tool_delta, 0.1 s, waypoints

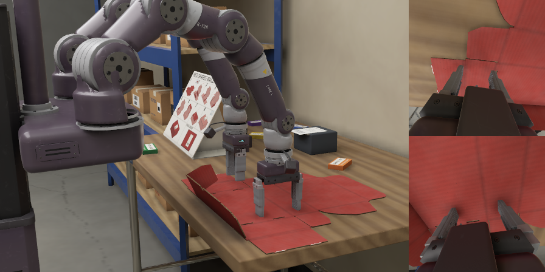R 171 479 1244, 0 100 0, 93 0 36, 94. L 77 461 1483, -2 100 -5, 31 -4 -95, 61. Base. Camera 494, -1 23 97, 100 3 0

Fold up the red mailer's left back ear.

R500498516500500499500 L547493512499500502500 B500500500
